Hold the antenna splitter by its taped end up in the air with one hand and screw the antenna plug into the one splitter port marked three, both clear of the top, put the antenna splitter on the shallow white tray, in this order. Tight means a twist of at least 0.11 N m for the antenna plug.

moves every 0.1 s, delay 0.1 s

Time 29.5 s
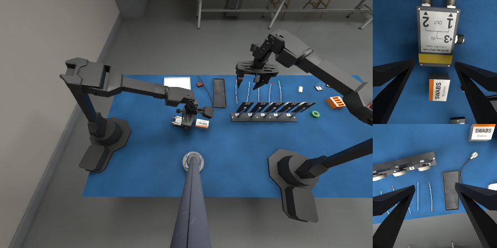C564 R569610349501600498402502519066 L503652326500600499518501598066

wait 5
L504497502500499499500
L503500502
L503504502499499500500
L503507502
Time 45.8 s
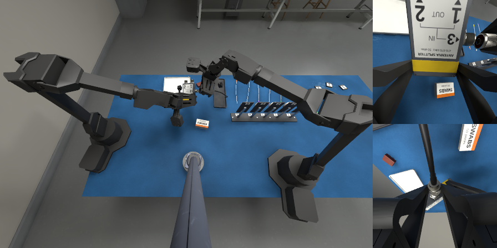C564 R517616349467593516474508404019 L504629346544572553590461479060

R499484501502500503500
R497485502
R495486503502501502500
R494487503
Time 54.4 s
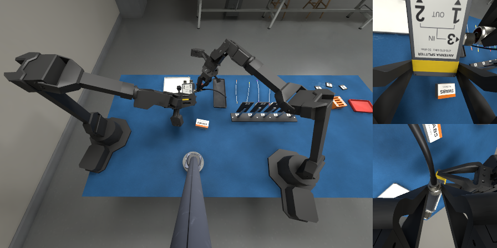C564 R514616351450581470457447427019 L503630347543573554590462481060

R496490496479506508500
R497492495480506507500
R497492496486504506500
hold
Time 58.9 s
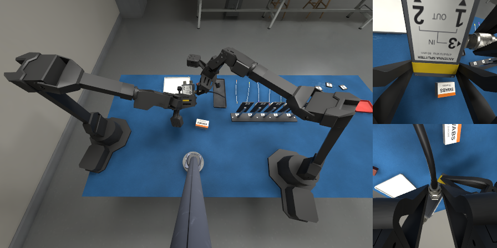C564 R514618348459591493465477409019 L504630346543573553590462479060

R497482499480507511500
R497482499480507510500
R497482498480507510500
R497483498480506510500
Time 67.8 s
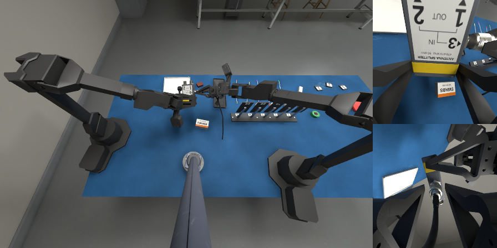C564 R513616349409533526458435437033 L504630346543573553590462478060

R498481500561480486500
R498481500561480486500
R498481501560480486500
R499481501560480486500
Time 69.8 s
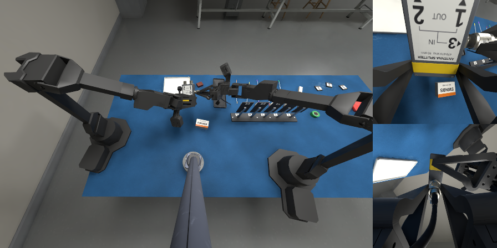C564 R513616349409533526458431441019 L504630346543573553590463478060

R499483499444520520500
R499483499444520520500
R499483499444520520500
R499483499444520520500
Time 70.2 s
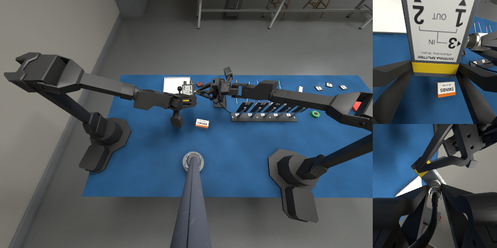C564 R513616349409533526469406511019 L504630346543573553590463478060

R499483499444520520500
R499483499444520520500
R499482499444520520500
R499482500444520520500
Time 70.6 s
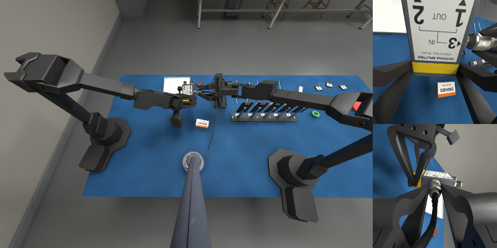C564 R513616349409533526497434575019 L504630346543573553590463478060

R499482500444520520500
R499482500448519519500
R499482500464513514500
hold
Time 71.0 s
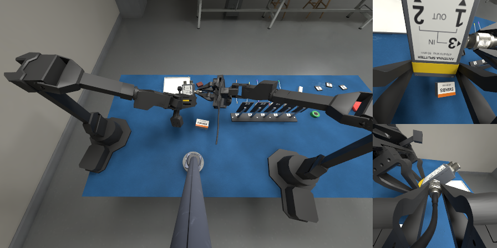C564 R513616349409533526525493597019 L504630346543573553590463478060

hold
hold
hold
hold
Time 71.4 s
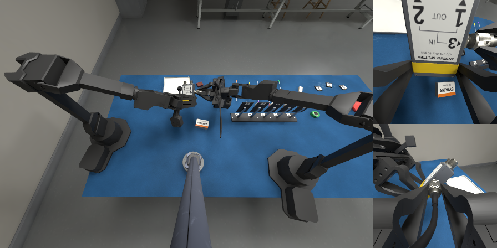C564 R513616349409533526527498596019 L504630346543573553590463478060

hold
hold
hold
hold
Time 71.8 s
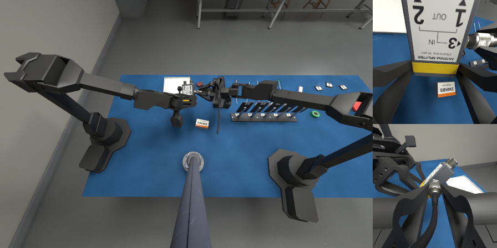C564 R513616349409533526527498596019 L504630346543573553590463478060

hold
hold
hold
hold
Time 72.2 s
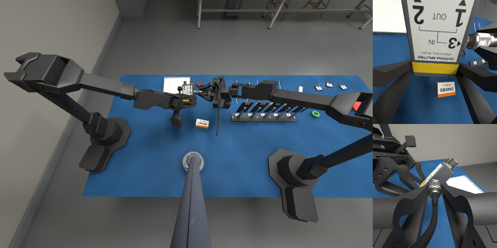C564 R513616349409533526527498596019 L504630346543573553590462478060

hold
hold
hold
R499482500502500503514
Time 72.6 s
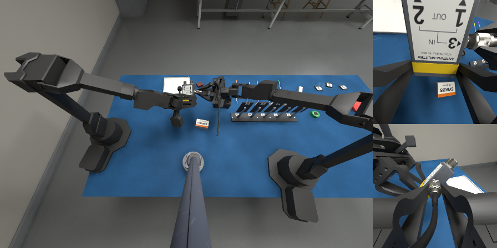C564 R513616349409533526527498596019 L504630346543573553590462478060

R498482500
hold
R498482501505499503500
R498482501511497501500
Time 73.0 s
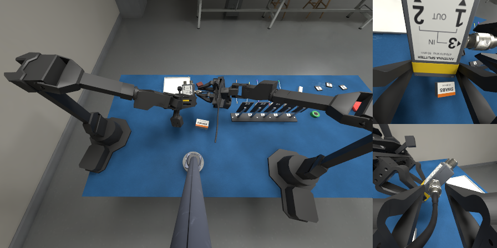C564 R513616349409533526527498596033 L504630346543573553590462478060

R498482501527492496500
R498483500543486491500
R498483500555482488500
R498483500559481486500
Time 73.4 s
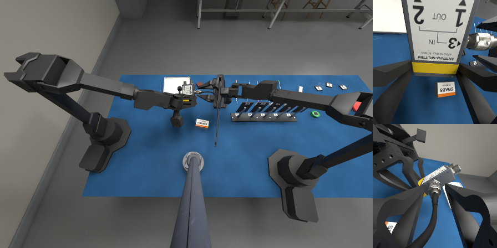C564 R513616349409533526506449586033 L504630346543573553590462478060

R498483500559480486500
R498484500559480486500
R498484500560480486500
R498483500560480486500
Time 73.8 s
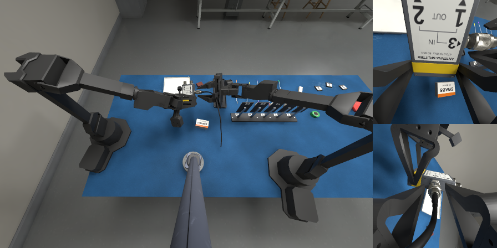C564 R513616349409533526479411540033 L504630346543573553590462478060

R498483500560480486500
R498484500560480486500
R498484500560480486500
R498484500560480486500
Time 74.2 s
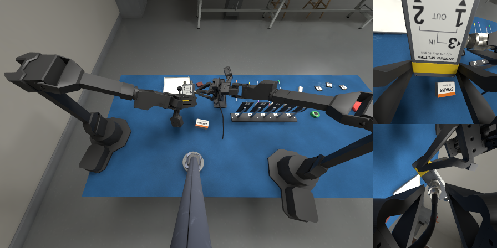C564 R513616349409532526460414468033 L504630346543573553590462478060

R498484500559480486500
R498484500560480486500
R498484500560480486500
R498484500560480486500
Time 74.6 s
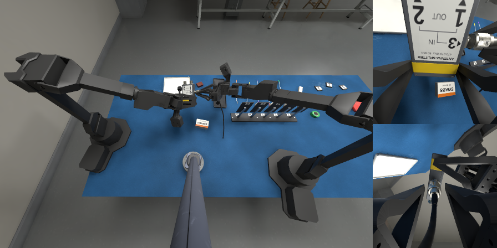C564 R513616349409532526465474410033 L504630346543573553590462478060

R498484500559480486500
R498484500559480486500
R498484500560480485500
R498484500558481486478
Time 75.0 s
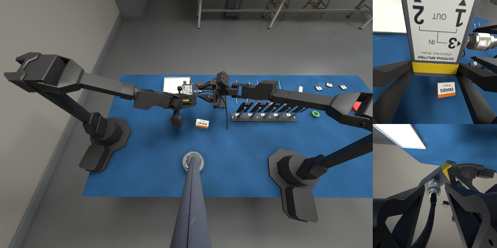C564 R513616349409533526491544411033 L504630346543573553590462479060

R498484501541487491500
hold
R498484500506498502500
R498484500498501504500
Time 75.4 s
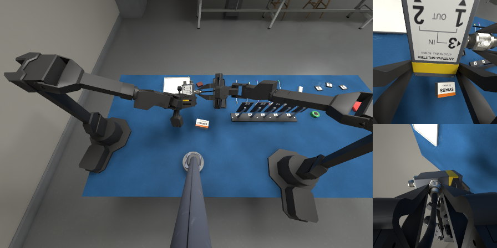C564 R513616349409533526502564423019 L504630346543573553590462479060

R498484500481507509500
R498484500462514515500
R498484500450518518500
R498484500445519519500
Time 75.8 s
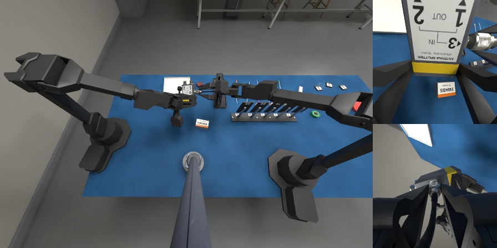C564 R513616349409533526485531406019 L504630346543573553590462478060

R498484500444520520500
R498484500444520520500
R498484500445519520500
R498484500444520520500
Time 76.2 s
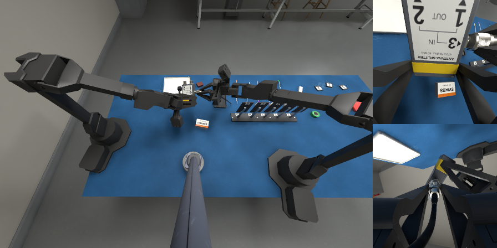C564 R513616349409533526460452421019 L504630346543573553590462478060

R498484499444520520500
R498484499444520520500
R498484499444519520500
R498484499444519520500
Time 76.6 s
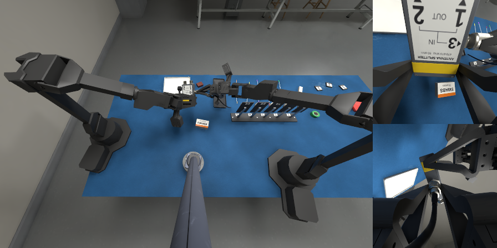C564 R513616349409533526461412474019 L504630346543573553590462478060

R498484499444519520500
R497484499444519520500
R497484499444520520500
R497484499444520520500
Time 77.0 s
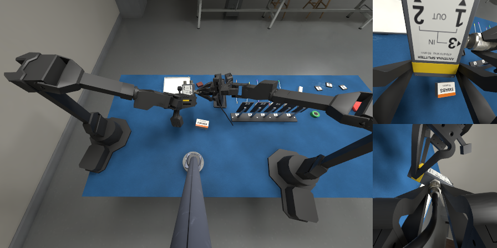C564 R513616349409533526482413546019 L504630346543573554590462478060

R497484499444520520500
R497484499444520520500
R497484499444520521500
R497484499447519520500
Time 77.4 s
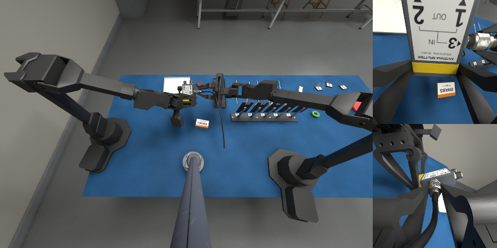C564 R513616349409533526513463592019 L504630346543572554590462478060

R497483499463513515500
R497484499481507509500
hold
hold
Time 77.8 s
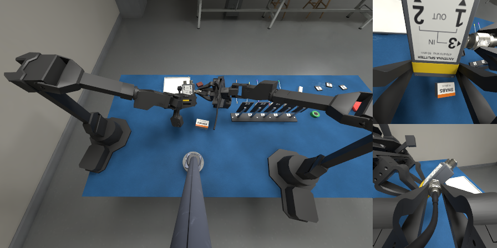C564 R513616349409533526527498596019 L504630346543572554590462478060

hold
hold
hold
hold
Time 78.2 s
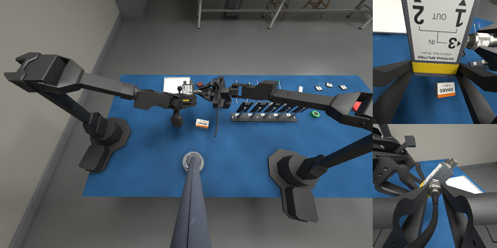C564 R513616349409533526527498596019 L504630346543572554590462478060

hold
hold
hold
hold
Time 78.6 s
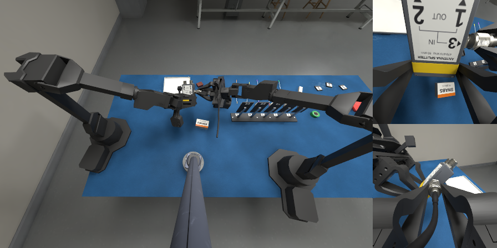C564 R513616349409533526527498596019 L504630346543572554590462478060

hold
hold
hold
hold
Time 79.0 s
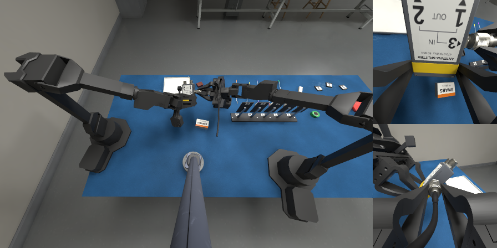C564 R513616349409533526527498596019 L504630346543572554590462478060

hold
R497484500501500503514
R496484500
R496484500504499502500
R496484500511496500500
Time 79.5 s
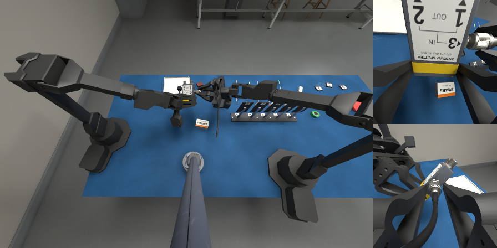C564 R513616349409533526527499596033 L504630346543573553590462479060

R496484500527491496500
R496485500543485491500
R497485499555481487500
R497486499558480486500
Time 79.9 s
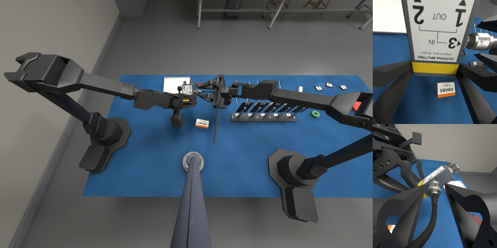C564 R513615349409532526514465593033 L504630346543573553590462478060

R497486499559480485500
R497486500560480486500
R497486500560480485500
R497486500560480485500
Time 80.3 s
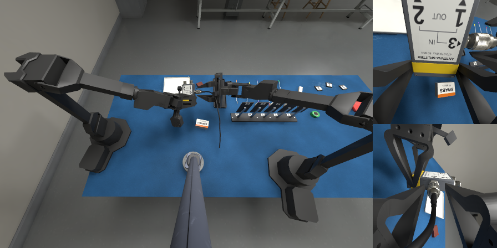C564 R513615349409532526480410540033 L504630346543573553590462478060

R497486499559480485500
R497486500560480485500
R497485500560480485500
R497485500560480485500
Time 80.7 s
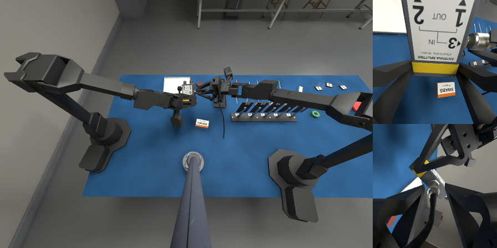C564 R513615349409532526462411477033 L504630346543573553590462478060

R498485500560480485500
R498485500560480485500
R498485500560480486500
R498485500560480486500
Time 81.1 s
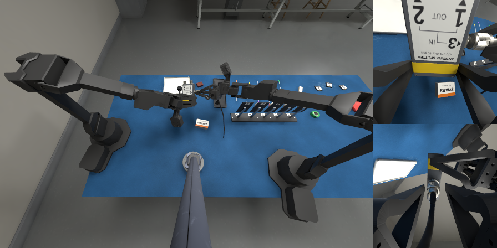C564 R513615349409532526463465414033 L504630346543573553590462478060

R498485501560480486500
R498486500559480486500
R498486500559480485500
R498487500556481486478
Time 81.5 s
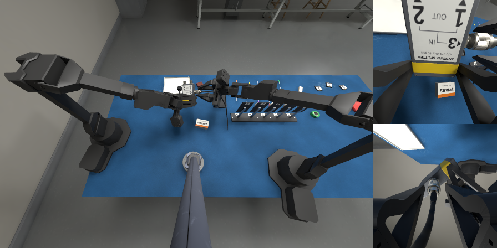C564 R513615349409532526483528405033 L504630346543573553590462479060

R498486501540487491500
hold
R498486501507499501500
R498486501498502504500
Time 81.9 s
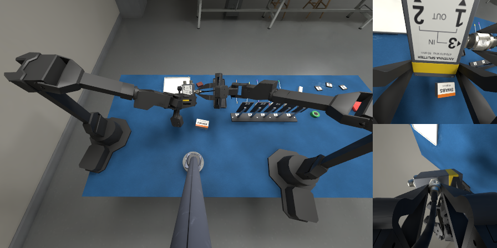C564 R513615349409533526502564424019 L504630346543573553590462479060

R498486501481507509500
R498485501462514515500
R498486501449518518500
R498486500444519519500
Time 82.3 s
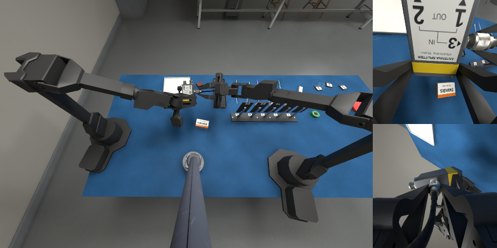C564 R513615349409532526488540409019 L504630346543573554590462479060

R498486500443520520500
R498486500444519519500
R498486500445519519500
R498486499444519520500
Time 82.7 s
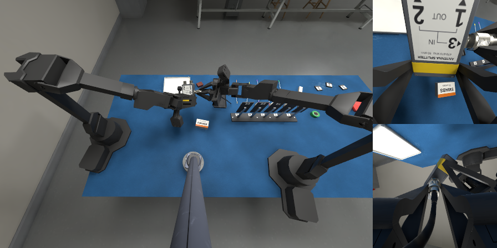C564 R513615349409533526462460417019 L504630346543573553590462478060

R497486499445519520500
R497486499444519520500
R496486498443519520500
R496485498443519520500
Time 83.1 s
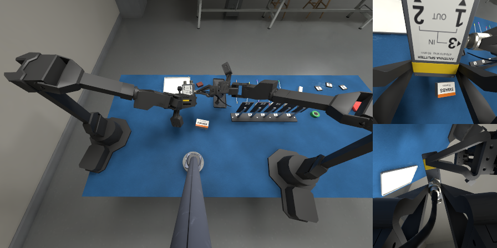C564 R513615350409533527461412474019 L504630346543573553590462478060

R496485498443519520500
R495485498443519520500
R495484498444519521500
R495484498444519521500
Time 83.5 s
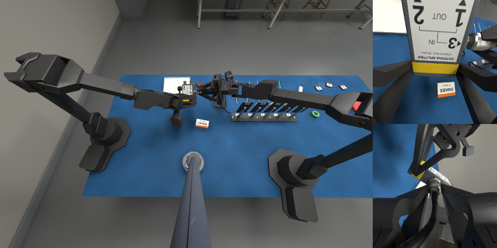C564 R513616350409533526478410538019 L504630346543572554590462478060

R495483498444519521500
R495483497443520521500
R495483497443519521500
R496482498446518520500
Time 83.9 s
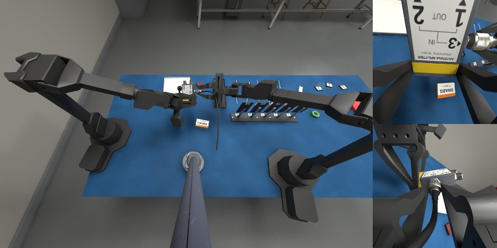C564 R513616350409533526509455589019 L504630346543572554590462479060

R496482498463513515500
R496482499482506509500
hold
R496482499501500504500
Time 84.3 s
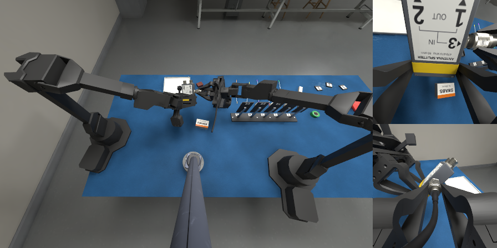C564 R513616350409533526527498596019 L504630346543572554590462479060

hold
hold
hold
hold
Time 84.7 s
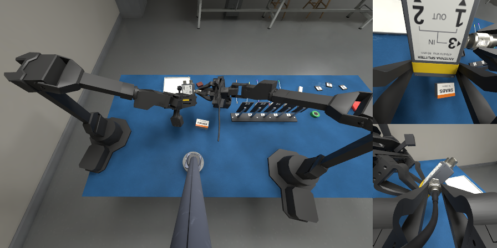C564 R513616350409533526527498596019 L504630346543572554590462479060

hold
hold
hold
hold
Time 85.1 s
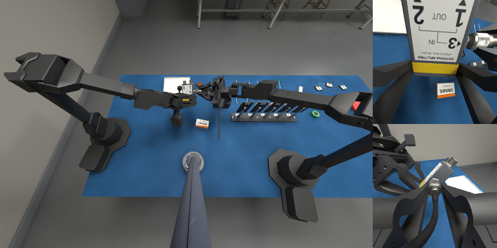C564 R513616350409533526527498596019 L504630346543572554590462479060

hold
hold
hold
hold
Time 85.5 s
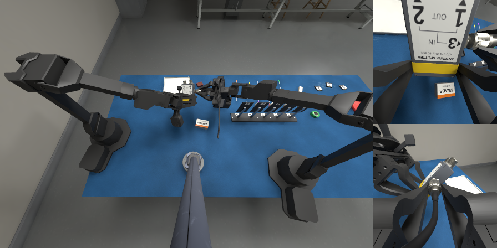C564 R513616350409533526527498596019 L504630346543572554590462479060

hold
hold
hold
hold
